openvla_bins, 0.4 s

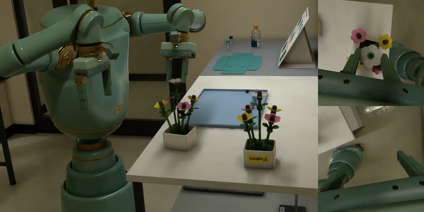R -173 -22 1246, 8 94 33, -42 33 -85, 110. L 57 -90 1508, -7 100 1, -89 -7 44, 44. Base. Camera 1457, -8 -94 -33

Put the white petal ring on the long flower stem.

128 128 128 128 128 128 255 128 129 129 128 128 128 78 128 128 128
